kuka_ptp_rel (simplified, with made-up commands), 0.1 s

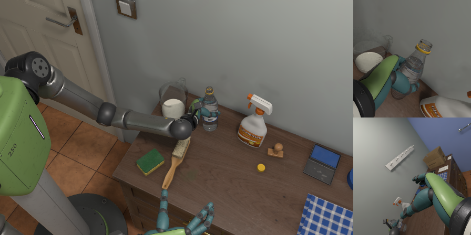R joints 35 13 2 115 56 -67 62, 587 -119 1249, 22 97 -14, 97 -20 12, 96, tips 15 -12 123, 21 106 124, 4 106 125, -13 107 122, -28 104 102. L joints 29 11 -17 86 -44 -94 147, 645 372 953, 79 38 -47, 49 -86 12, 38, tips 16 -20 124, 20 -71 124, 4 -75 125, -13 -80 122, -29 -78 109. Camera 596 -401 2049, -7 54 -84, 99 14 1

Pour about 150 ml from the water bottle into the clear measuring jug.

L: PTP_REL {A1 -1.13, A2 -0.76, A3 0.29, A4 4.04, A5 2.49, A6 -0.93, A7 -1.63}
L: GRIP(23.2)
